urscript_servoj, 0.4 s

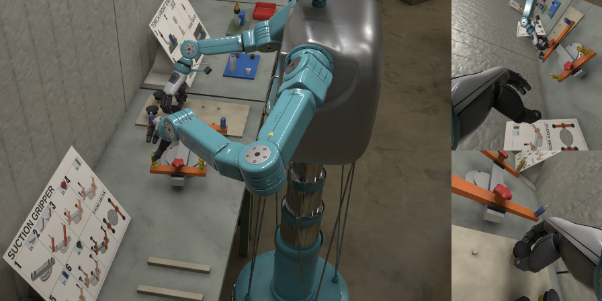R joints 31 28 -30 63 69 -59 -60, 502 -239 902, 2 0 -100, 51 86 1, 35, tips 15 21 124, 23 71 125, 6 71 125. L joints 43 77 -56 123 76 -33 -32, 429 261 1122, 42 2 -91, -36 92 -15, 52, tips 16 -13 125, 24 -80 125, 6 -80 125. Torso joints 483. Base. Camera 20 1511 2167, 13 -77 -63, -99 -17 1
servoj([0.5457, 0.4906, -0.5203, 1.1075, 1.2081, -1.0256, -1.0493]) # right
rq_move(161) # right
set_thumb([0.015, 0.021, 0.124]) # right
set_index([0.023, 0.071, 0.125]) # right
set_middle([0.006, 0.071, 0.125]) # right
servoj([0.7487, 1.3458, -0.9718, 2.1458, 1.3191, -0.5813, -0.5670]) # left
rq_move(117) # left
set_thumb([0.016, -0.013, 0.125]) # left
set_index([0.024, -0.080, 0.125]) # left
set_middle([0.006, -0.080, 0.125]) # left
set_torso([0.483])
set_base([0.000, 0.000, 0.0000])

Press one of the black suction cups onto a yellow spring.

servoj([0.4255, 0.6078, -0.4702, 1.5505, 1.0981, -0.9759, -0.8293]) # right
rq_move(206) # right
set_thumb([0.016, 0.032, 0.122]) # right
set_index([0.023, 0.065, 0.124]) # right
set_middle([0.006, 0.064, 0.123]) # right
servoj([0.7485, 1.3457, -0.9719, 2.1446, 1.3210, -0.5807, -0.5689]) # left
rq_move(116) # left
set_thumb([0.015, -0.014, 0.125]) # left
set_index([0.024, -0.081, 0.125]) # left
